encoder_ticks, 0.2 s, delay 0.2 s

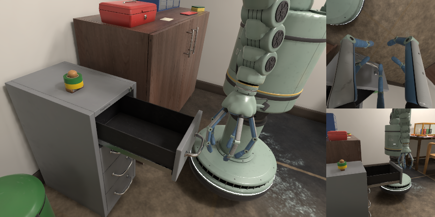R joints -38 24 13 34 2 -14 -15, 303 206 552, 18 15 -97, 87 43 22, 74, tips 0 -43 191, 41 -13 192, 25 35 191, -25 35 192, -41 -13 192. Torso joints 56. Camera 676 546 994, -33 -76 -56, -93 35 8
1612,2323,2192,2434,2073,1890,1876,74,0,-43,191,41,-13,192,25,35,191,-25,35,192,-41,-13,192,56

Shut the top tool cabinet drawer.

1562,2351,2218,2415,2035,1886,1897,74,0,-43,191,41,-13,192,26,35,191,-25,35,192,-41,-13,192,56
